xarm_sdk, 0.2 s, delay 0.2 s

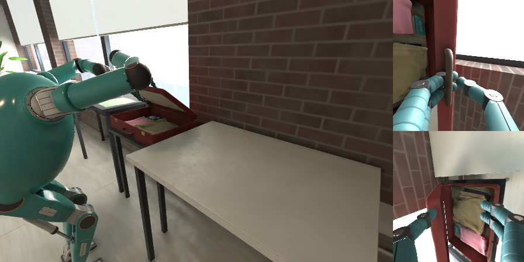R 513 -171 347, 63 2 -77, -77 -3 -63, 79, tips 0 -49 146, 12 48 146, -12 48 146. L 586 100 372, 92 3 -38, 38 2 92, 0, tips 0 5 144, 12 -9 144, -12 -10 144. Base. Camera -45 -1087 552, 66 65 -38, 70 -71 0
right.set_servo_cartesian([513.2, -171.4, 346.6, -140.7, -0.3, -87.9])
right.set_gripper_position(536)
right.move_thumb(0.0, -49.0, 145.6)
right.move_index(11.5, 47.6, 146.4)
right.move_middle(-11.5, 47.6, 146.4)
left.set_servo_cartesian([585.5, 100.2, 372.4, 112.4, 0.2, 92.1])
left.set_gripper_position(0)
left.move_thumb(0.0, 4.9, 143.8)
left.move_index(11.5, -9.3, 144.0)
left.move_middle(-11.5, -9.6, 144.4)
base.move(0.0, 0.0, 0.0)

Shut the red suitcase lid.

right.set_servo_cartesian([561.3, -112.2, 375.4, -129.2, 0.1, -88.0])
right.set_gripper_position(538)
right.move_thumb(0.0, -48.7, 145.6)
right.move_index(11.5, 48.0, 146.4)
right.move_middle(-11.5, 48.4, 146.4)
left.set_servo_cartesian([585.0, 99.7, 373.2, 112.4, 0.3, 92.1])
left.move_thumb(0.0, 4.6, 143.7)
left.move_index(11.5, -6.8, 143.2)
left.move_middle(-11.5, -6.6, 142.4)
base.move(-0.1, 0.0, 0.0)
